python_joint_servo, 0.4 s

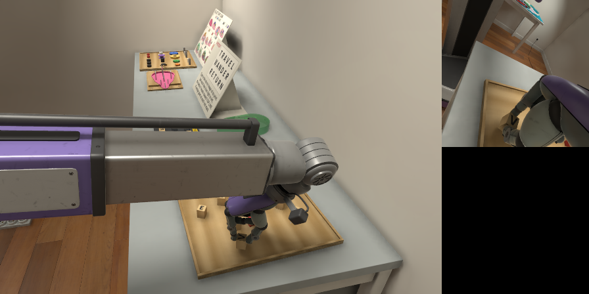R joints 17 81 214 19 -113 -148, 619 -124 881, 0 0 -100, -69 73 0, 0, tips 15 32 122, 16 63 122, 7 32 76, -8 29 68, -17 31 60. Torso joints 696. Base. Camera 329 -473 1385, 47 70 -53, 83 -55 1
arm.servo_j([0.289, 1.405, 0.214, 0.333, -1.967, -2.577])
arm.gripper.move(0.000)
arm.move_thumb(0.015, 0.032, 0.122)
arm.move_index(0.016, 0.063, 0.122)
arm.move_middle(0.007, 0.032, 0.076)
arm.move_ring(-0.008, 0.029, 0.068)
arm.move_little(-0.017, 0.031, 0.060)
torso.move(0.696)
base.move(0.000, 0.000, 0.000)

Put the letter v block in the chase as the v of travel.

arm.servo_j([0.231, 1.435, 0.189, 0.571, -1.807, -2.108])
arm.move_thumb(0.015, 0.040, 0.120)
arm.move_index(0.016, 0.057, 0.121)
arm.move_middle(0.007, 0.032, 0.073)
arm.move_ring(-0.009, 0.030, 0.065)
arm.move_little(-0.017, 0.031, 0.059)
